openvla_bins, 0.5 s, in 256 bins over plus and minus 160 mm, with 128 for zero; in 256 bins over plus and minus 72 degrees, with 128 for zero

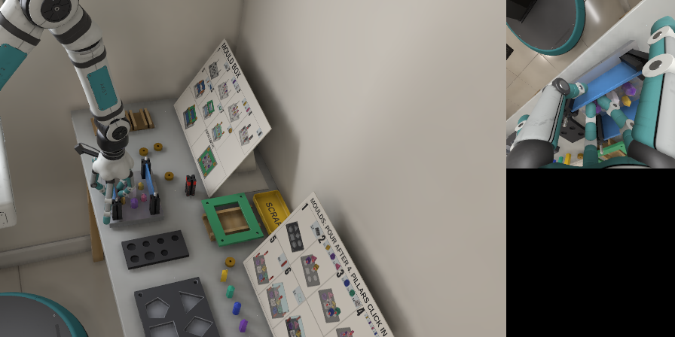R -382 60 1610, -15 68 72, 94 -12 31, 24, tips 0 -20 147, 110 -36 132, 12 16 147, -11 16 146, -109 -36 132. Base. Camera 1335, 15 -68 -72

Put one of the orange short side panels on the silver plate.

127 64 129 128 128 127 38 128 128 128 128 128 128 128 128 128 128 128 128 127 128 127 128 128 128
